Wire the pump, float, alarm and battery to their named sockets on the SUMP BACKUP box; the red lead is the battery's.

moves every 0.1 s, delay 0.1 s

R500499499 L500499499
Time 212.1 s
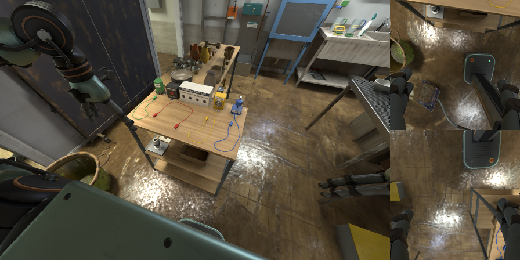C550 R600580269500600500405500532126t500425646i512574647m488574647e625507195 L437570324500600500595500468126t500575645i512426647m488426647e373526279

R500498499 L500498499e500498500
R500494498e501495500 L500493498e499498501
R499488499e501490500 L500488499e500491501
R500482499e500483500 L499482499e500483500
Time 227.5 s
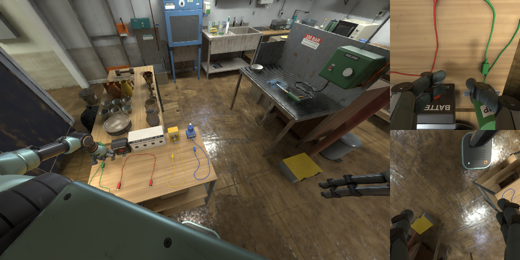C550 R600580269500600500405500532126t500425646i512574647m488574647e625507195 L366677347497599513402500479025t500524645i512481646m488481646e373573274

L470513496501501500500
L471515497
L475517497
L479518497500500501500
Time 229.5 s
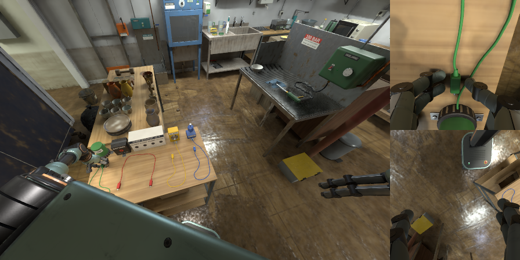C550 R600580269500600500405500532126t500425646i512574647m488574647e625507195 L350697345497599513403500475029t500524646i512477646m488477646e389597281

Lt500495500i500504500m500504500
L500500500i500505500m500505500
L499500500t500495500
Lt500494500i500505500m500505500
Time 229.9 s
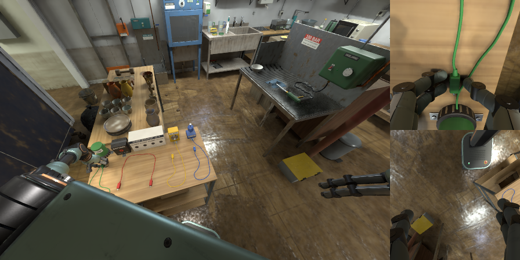C550 R600580269500600500405500532126t500425646i512574647m488574647e625507195 L349697345497599513403500475021t500520646i512481647m488481647e389597282

Lt500494500i500505500m500505500
Lt500494500i500505500m500505500
Lt500493499i500505500m500502500
Lt500498499i500505500m500499500
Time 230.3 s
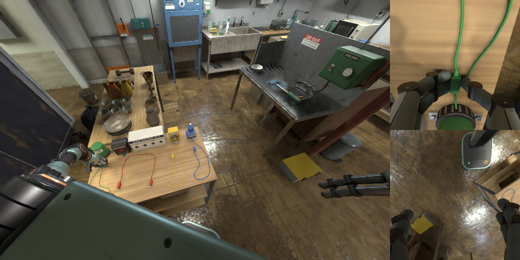C550 R600580269500600500405500532126t500425646i512574647m488574647e625507195 L349697345497599513403500475014t500517647i512486647m488485647e389597282

Lt500496499i500501500m500502500
Lt500480491i500514494m500515494
Lt500464478i500526486m500528486
Lt500456467i500534479m500536479
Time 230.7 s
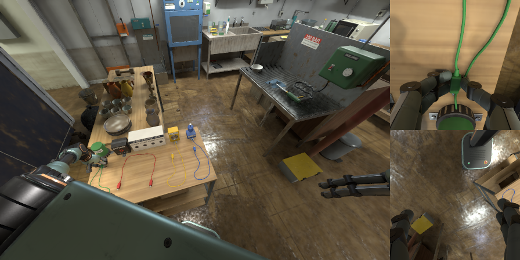C550 R600580269500600500405500532126t500425646i512574647m488574647e625507195 L349697346497599513403500475010t500514645i512487647m488486646e389597282

Lt500458468
L500498500
L503488500
L509475501
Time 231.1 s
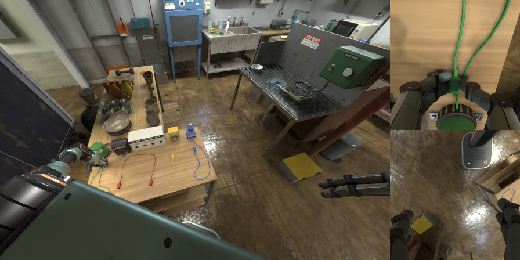C550 R600580269500600500405500532126t500425646i512574647m488574647e625507195 L350695346497599513403500475008t500512644i512487646m488486646e388596280

L521468502
L535467504500499500500
L546476507500498500500
L552488511
